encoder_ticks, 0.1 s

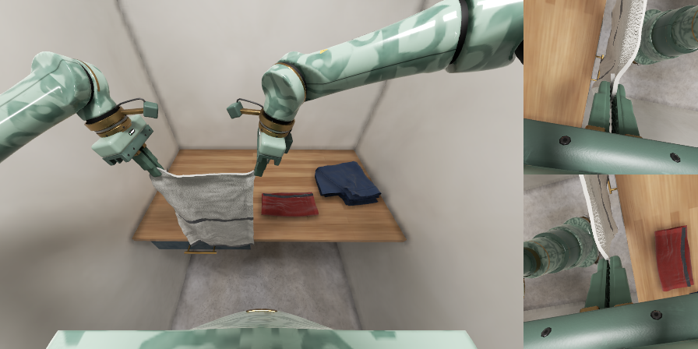R joints 122 14 -119 98 -72 64 140, 410 8 1310, 0 25 -97, 100 0 0, 2. L joints 74 59 -58 109 139 -122 1, 409 265 1311, 0 -25 -97, -100 0 0, 5. Torso joints 577. Base. Head 0 46. Camera 96 1 1617, 70 0 -72, 0 -100 0
3434,2210,691,3168,1231,2771,3640,2,2886,2719,1386,3289,3630,664,2063,5,577,0,0,2048,2048,2569

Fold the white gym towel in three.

3424,2191,687,3201,1215,2726,3705,0,2836,2765,1407,3327,3608,700,2021,3,577,0,0,2048,2048,2569
